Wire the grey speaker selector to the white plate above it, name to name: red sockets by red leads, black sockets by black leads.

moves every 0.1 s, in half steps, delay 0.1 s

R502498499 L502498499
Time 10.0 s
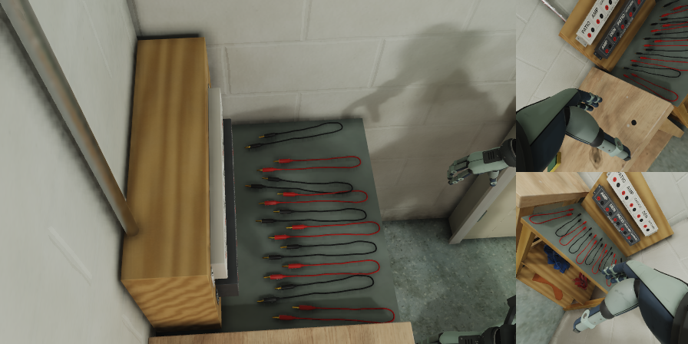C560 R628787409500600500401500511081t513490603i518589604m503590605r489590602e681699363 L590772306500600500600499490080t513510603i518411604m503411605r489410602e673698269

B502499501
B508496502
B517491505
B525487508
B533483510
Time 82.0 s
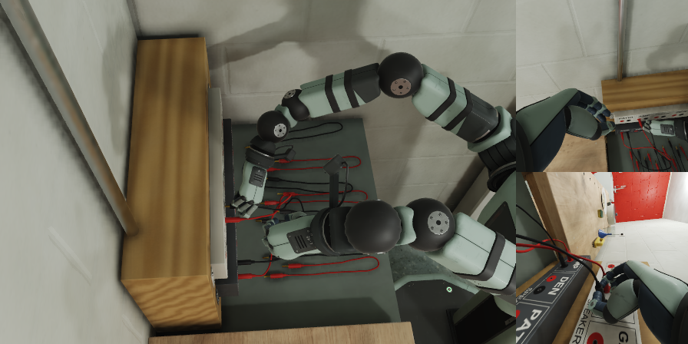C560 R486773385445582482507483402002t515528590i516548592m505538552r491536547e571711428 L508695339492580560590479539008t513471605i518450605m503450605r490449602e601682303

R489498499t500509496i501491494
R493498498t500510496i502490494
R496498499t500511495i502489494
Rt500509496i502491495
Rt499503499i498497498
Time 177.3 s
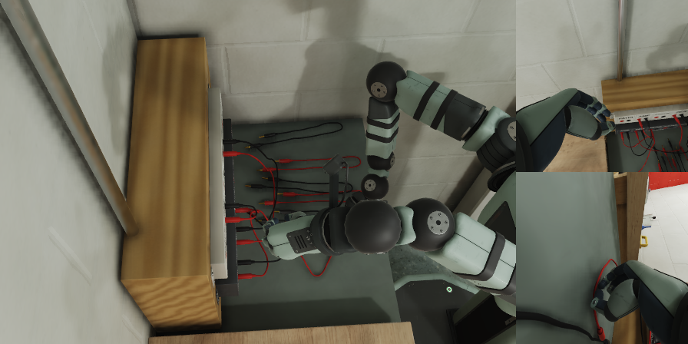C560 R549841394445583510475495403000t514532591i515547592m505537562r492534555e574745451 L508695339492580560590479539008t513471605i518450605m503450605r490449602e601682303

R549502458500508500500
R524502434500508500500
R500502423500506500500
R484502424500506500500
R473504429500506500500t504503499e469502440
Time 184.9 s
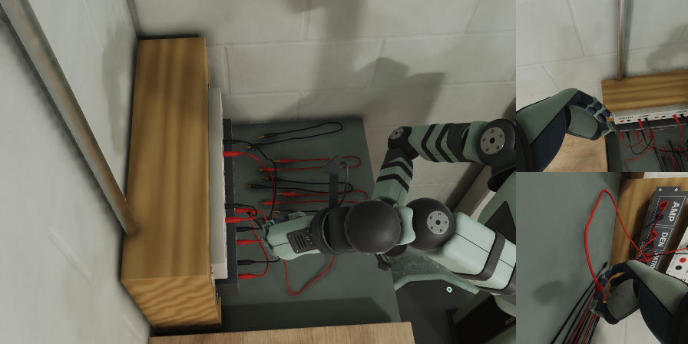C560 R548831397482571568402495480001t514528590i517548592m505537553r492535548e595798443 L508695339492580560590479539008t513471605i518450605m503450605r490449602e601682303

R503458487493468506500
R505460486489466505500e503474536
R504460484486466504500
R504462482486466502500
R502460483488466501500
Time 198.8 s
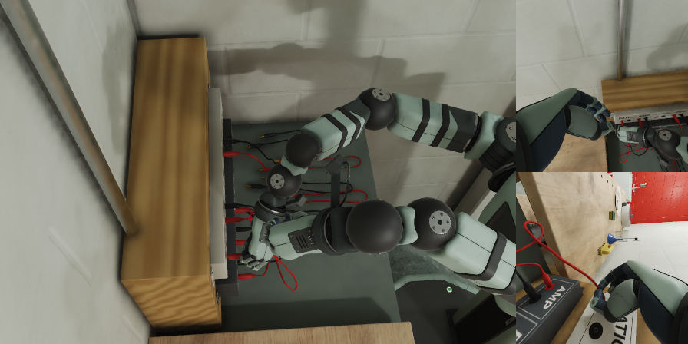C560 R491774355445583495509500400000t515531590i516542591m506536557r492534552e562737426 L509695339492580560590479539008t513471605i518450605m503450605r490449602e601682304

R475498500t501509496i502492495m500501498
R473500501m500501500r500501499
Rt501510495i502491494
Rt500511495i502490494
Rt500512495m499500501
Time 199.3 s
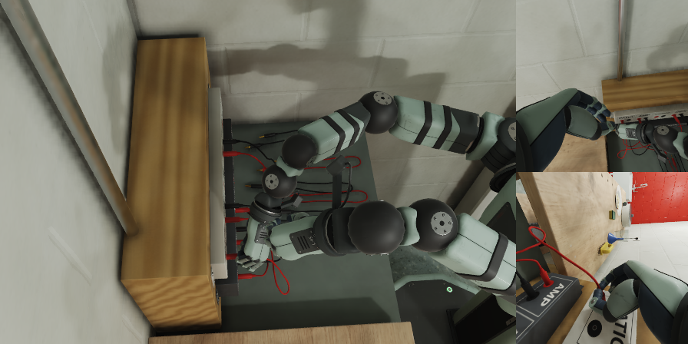C560 R489774355445583495510500400000t516531589i516543590m506537556r492535550e562736423 L509695339492579560590479539008t513471605i518450605m503450605r490449602e601683304

Ri502489494
hold
Rt500512495
R492498500t499507497i501495497m500500501r500499502
R498498499t498498500i499505500m500499503r500499504
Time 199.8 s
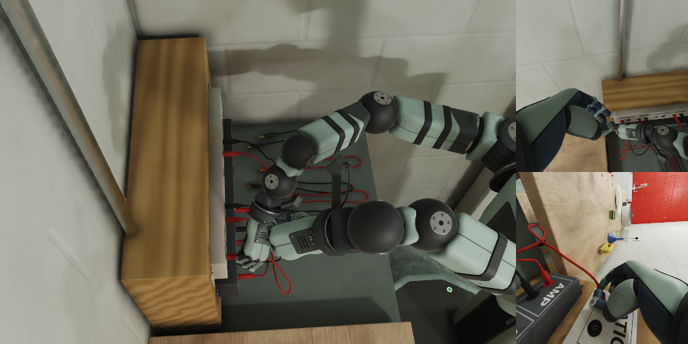C560 R489774355444583495509500400000t516531589i516543590m505537557r492535550e562736423 L509695339492579560590479539008t513471605i518450605m503450605r490449602e600683304

R499498498t498493501i498512501m500500505r500499505
R501498498t498492502i498513502
R508494498t499493501i498509501m500500503
R515486500t500497500i499503500
R523478502
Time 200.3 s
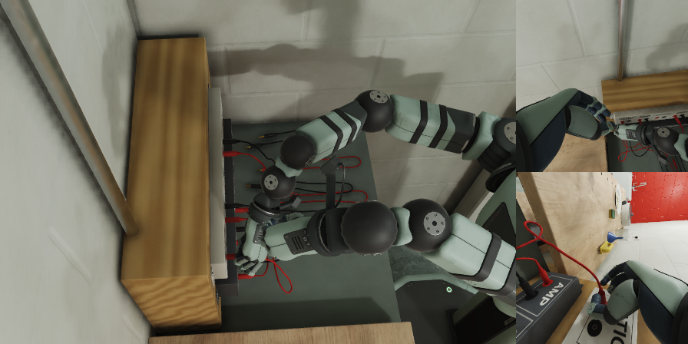C560 R489774355444583495509500400011t514523590i515556592m505537562r492534555e562736424 L507695339492580560590479539008t513471605i518450605m503450605r490449602e601682304

R535478505499500498500t500502500i500498500
R554484508501502489500t500504500i501495500e506502521
R572492514501502481500
R585498517502502477500t500503500i500495500
R592502519502504475500t500502500i500495500
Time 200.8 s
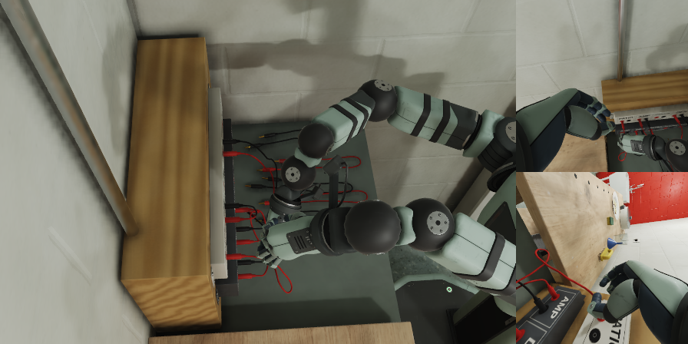C560 R503770357452588496507500400006t515526590i515552591m505537562r492534555e564736431 L508695339492580560590479539008t513471605i518450605m503450605r490449602e601682303

R594506525501504479500t500502500
R589514530500502485500t500502500
R576520536502500491500t500502500
R563522535501500496500t500503500i500499500
R549518528t500502499i500497499
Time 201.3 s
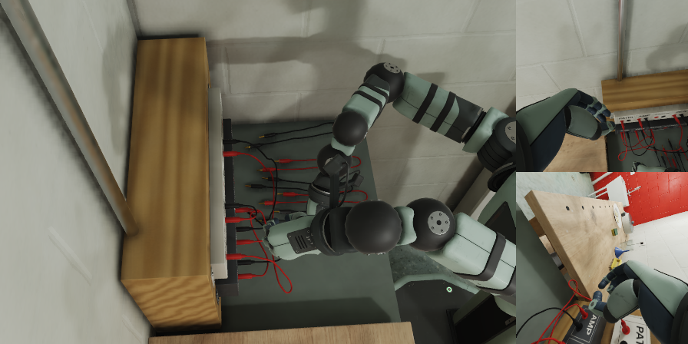C560 R526774366465594498505500400001t515529590i515548592m505537562r492534555e570738444 L508695339492580560590479539008t513471605i518450605m503450605r490449602e601682303

R537514521t501509495i502490494m500500498r500500498
R521508509t500501500i500499500m501500500r500500501
Rt501504498i501496498m500500499r500500499
Rt499498502i499504502m500500501r500500501
R501498498
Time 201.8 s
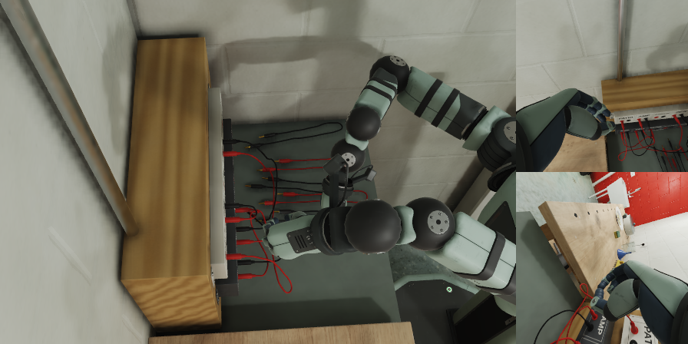C560 R533777369465594498505500400000t515533589i516544590m505536561r492534555e574740451 L508695339492580560590479539008t513471605i518450605m503450605r490449602e601682303

Ri499503502
R503500497t500499501
R505502495500498500500
R505508488500496500500e499490496
R506514482500496500500e497490497
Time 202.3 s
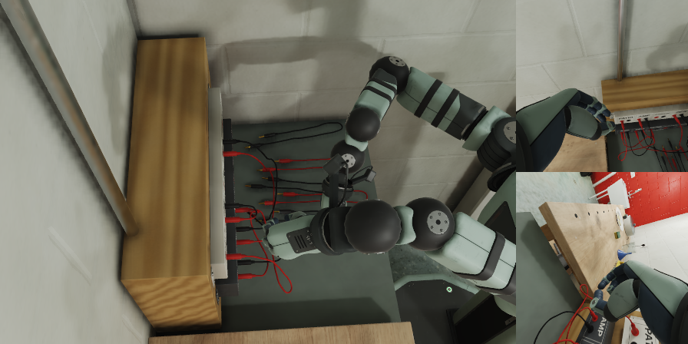C560 R533777369466594497506499400000t514531590i515547592m505536562r492534555e574740451 L508695339492580560590479539008t513471605i518450605m503450605r490449602e601682303

R507516480500494500500e495490491
R510522475499492498500e493492489
R512528474499492498500e493492489
R512532474499492498500e495482489
R514536474499492498500e494480487
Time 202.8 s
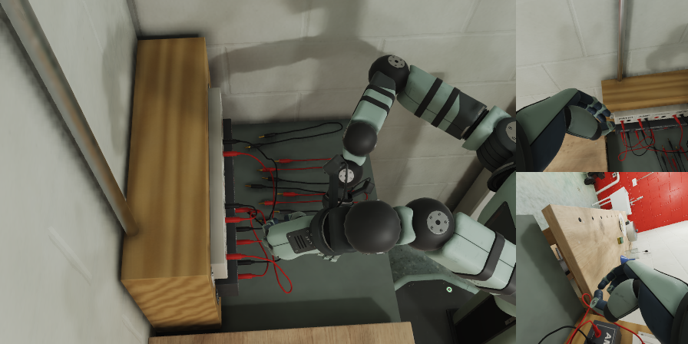C560 R535784363467594495512499401000t514531591i515547592m505536562r492534555e573737449 L508695339492580560590479539008t513471605i518450605m503450605r490449602e601682303

R517540477499492498500e494482487
R516544481499492498500e494482487
R515546488499492496500e494482485
R517548495501492496500e496478486
R518550504501494496500e498474486
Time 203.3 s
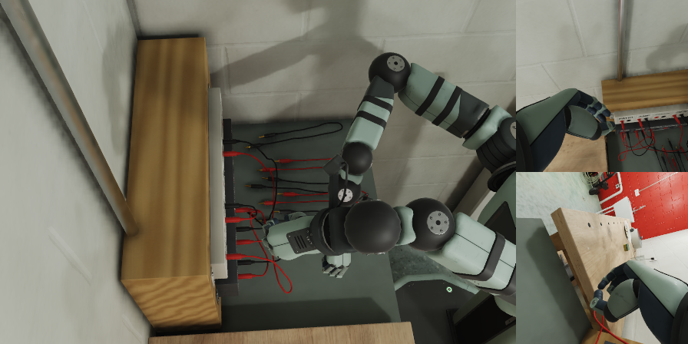C560 R538796358471595493520498402000t514531591i515547592m505536562r492534555e572732446 L508695339492580560590479539008t513471605i518450605m503450605r490449602e601682303

R516550512499496496500e501472487
R511548520499496498500e501472487
R510544530501498498500e501476489
R508540539501500498500e503472489
R506536546501502498500e503472489
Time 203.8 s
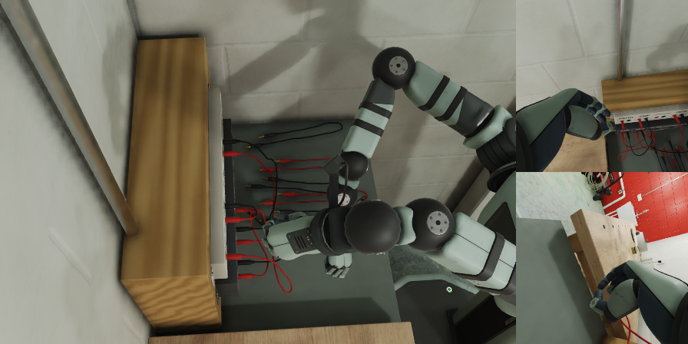C560 R542810364474596492523498403000t514531591i515547592m505536562r492534555e572724443 L508695339492580560590479539008t513471605i518450605m503450605r490449602e601682304

R503528551501504498500e506472490
R501522558500506500500e508472492
R500516562501506502500e508474492
R498508563501508502500e511472493
R498502563501508502500e511474493
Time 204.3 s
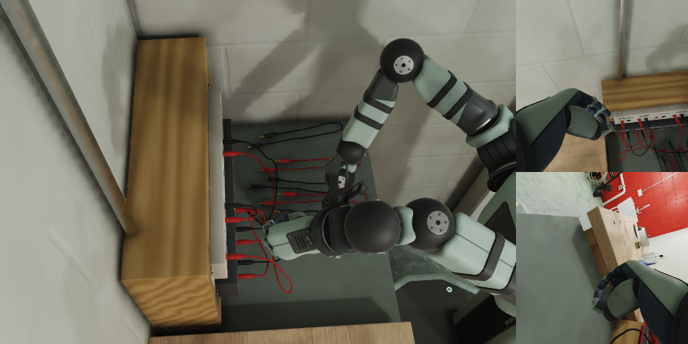C560 R541816380473596494518499402000t514531591i515547592m505536562r492534555e575716441 L508695339492580560590479539008t513471605i518450605m503450605r490449602e601682303

R498496561501508504500e511474493
R497492559502508506500e511476493
R498490554501508504500e509480494
R498488548501508504500e509482495
R497486544501508504500e509484495
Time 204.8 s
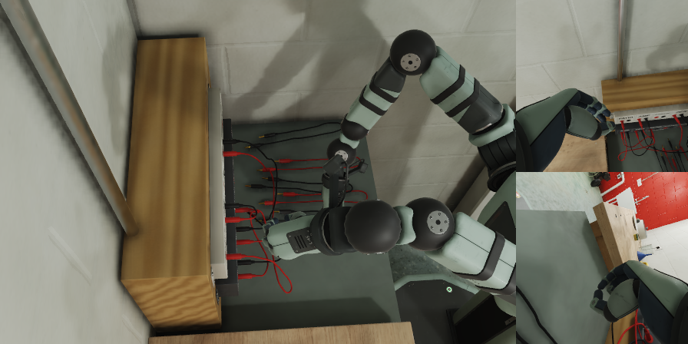C560 R540814396470595496511499401000t514531591i515547592m505536562r492534555e578708440 L508695339492580560590479539008t513471605i518450605m503450605r490449602e601682303

R500486537501506504500e507488496
R501488529501504504500e505490497
R501490520501502504500e503494497
R501494512501502502500e499498498
R501496504
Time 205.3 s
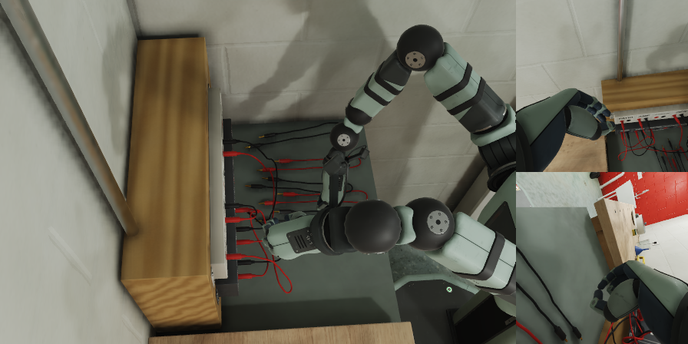C560 R539812405466594498506500400000t514531591i515547592m505536562r492534555e581704439 L508695339492580560590479539008t513471605i518450605m503450605r490449602e601682303

hold
hold
R481510505
R463528510499502502500
R468558511496504509500
R478580510495504514500t500499500i500502500
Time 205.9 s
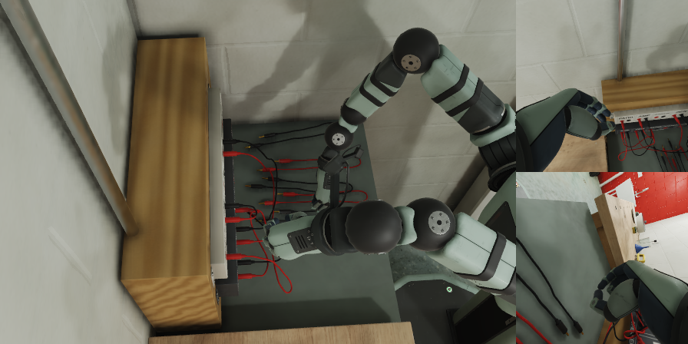C560 R535814407466594498505500400000t514531591i515547592m505536562r492534555e578708440 L508695339492580560590479539008t513471605i518450605m503450605r490449602e601682303

R471586508496502518500t500495500i499505500
R457578501495502520500t500492500i499508500
R437554498496502518500
R422528494498502515500
R424512493497500513500
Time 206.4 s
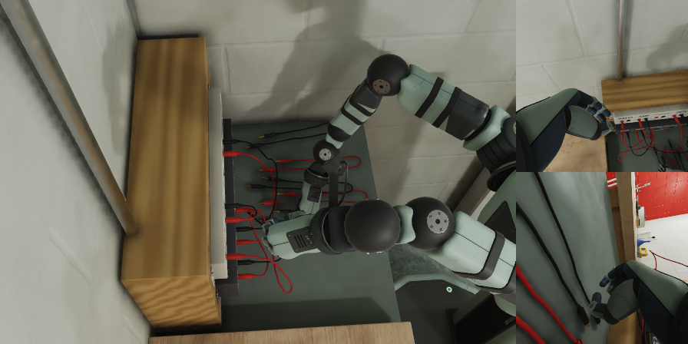C560 R523835408452588495503496400008t514525590i515554592m505536562r492534555e570731443 L508695340492580560590479539008t513471605i518450605m503450605r490449602e601682303

R438506494497500511500
R453502496
R468500498499502504500
R485498498
R497498497501500502500
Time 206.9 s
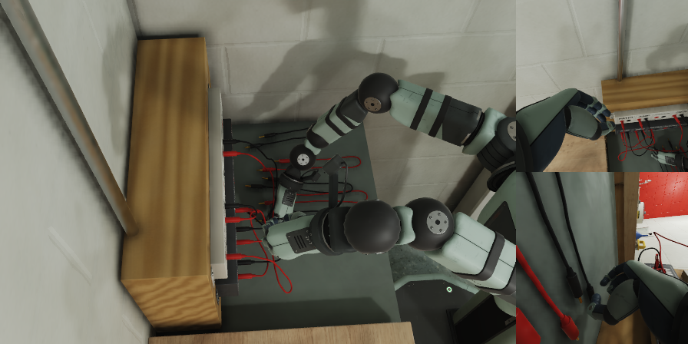C560 R506838407445583494503495400010t514523591i514555592m505536562r492534555e567742440 L508695339492580560590479539008t513471605i518450605m503450605r490449602e601682303

hold
hold
R501508498
R499518498501502502500
R499520498
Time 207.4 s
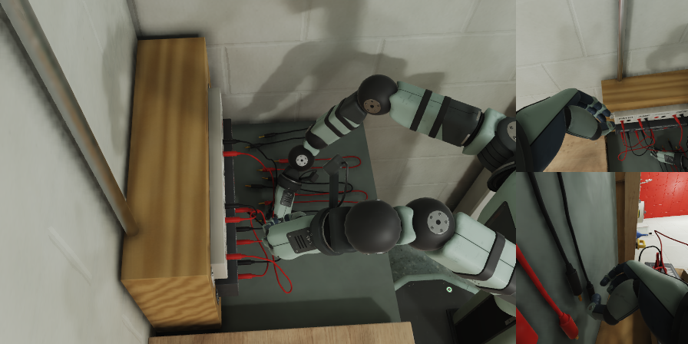C560 R505838407444583494503495400010t514523591i514555592m505536562r492534555e567743439 L508695339492580560590479539008t513471605i518450605m503450605r490449602e601682303

R502516499t500502500i500498500
R502508499500500500500t500505500i501495500
Ri501495500
R503504497i501495500
Ri501495500
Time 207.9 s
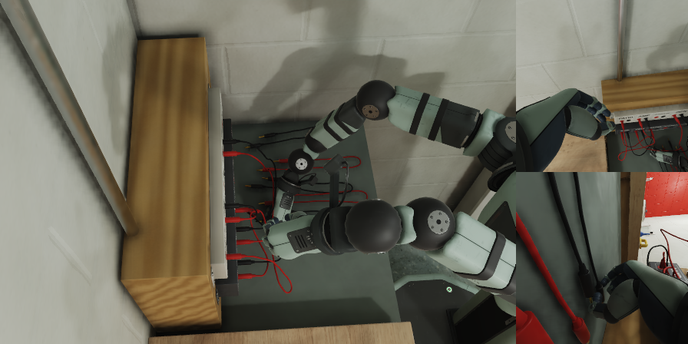C560 R505842407444582494503495400004t514527590i515552592m505536562r492534555e567747439 L508695339492580560590479539008t513471605i518450605m503450605r490449602e601682303

Rt500499500i500495500
Rt501499499i500498498
Rt501503498i501495497m500500498r500500498
Rt502508496i502493495m500500497
Rr500500497
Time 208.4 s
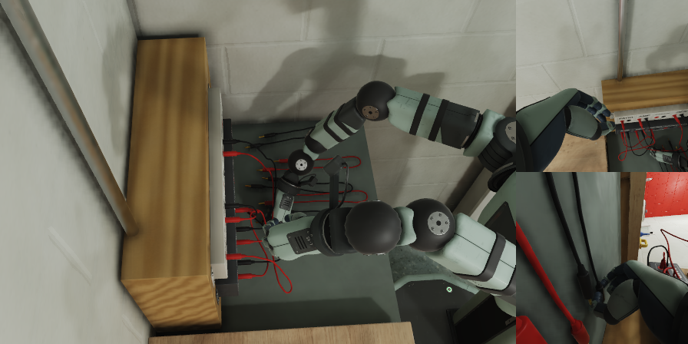C560 R505842407444582494503494400003t514527589i515549591m505536562r492534555e566747439 L508695339492580560590479539008t513471605i518450605m503450605r490449602e601682303

Rt501508497i501491497m500500497
R506500500t501510496i501490496r500500498
R510486499t502512495i502489495m500500497r500500498
R518470497i502488493r500500498
R546460494500506494500t502510496i502491495m500500497r500500498
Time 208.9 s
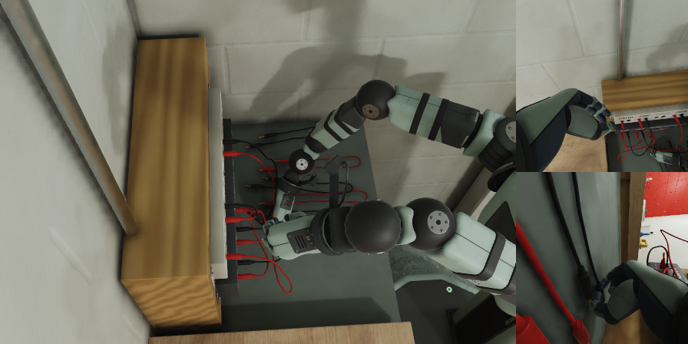C560 R506841407444583494503495400002t514528590i515548592m505536557r492534551e567745439 L508695339492580560590479539008t513471605i518450605m503450605r490449602e601682303

R578464490503514487500t501506497i501494497r500500498e516424512
R594470487504518484500i499493497m500500498r500501498e520426511
R598470486504520482500t501508497i500492496m500501498r500501498e520434507
R588460481501522481500t502510496i502491495e524430504
R572446475502526483500t502511495i502489494r500501499
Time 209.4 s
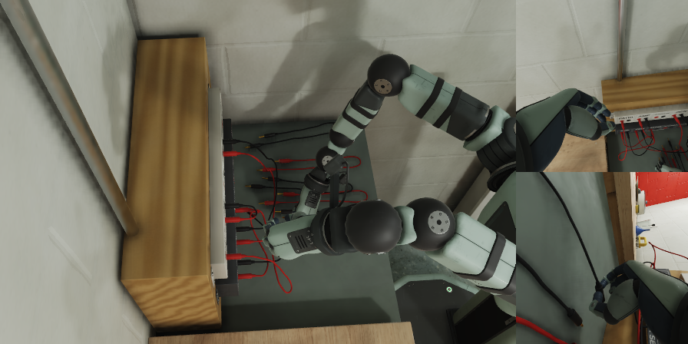C560 R525832405453588503489497401002t514528590i515548592m505537554r492535548e571726442 L508695339492580560590479539008t513471605i518450605m503450605r490449602e601682303

R548432471501530487500t502512494i502488493
R524422467499534490500t502513493i500487491r500501499
R507418465500534492500
R494418470498532494500
R468428482497524503500
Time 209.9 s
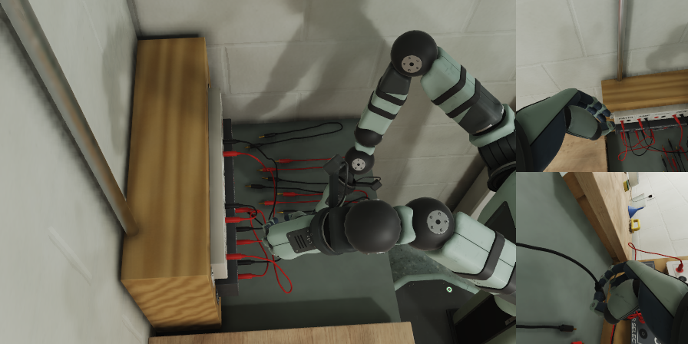C560 R536814398466593515460500408001t513529590i518547592m505538553r492536547e579704436 L508695339492580560590479539008t513471605i518450605m503450605r490449602e601682303

R443442497497516513500t504509496i500491494
R423462512497506526500t503505498i499494497
R414482525496498532500
R420494527496492530500t502506497i500493496
R430498525497486521500i501494496
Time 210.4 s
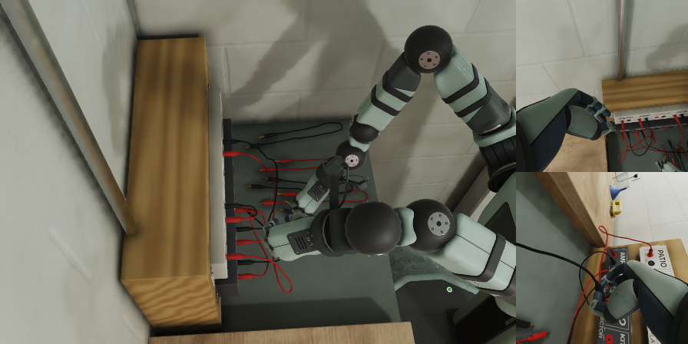C560 R519800398454587516450489414002t515528590i515548592m505538553r492536547e582700434 L508695339492579560590479539008t513471605i518450605m503450605r490449602e601682303

R444498521499476513500
R457498516499468504500i501494497
R461502517498464501500
R459506517498464501500
R459514517501468502500t500508497i501493496
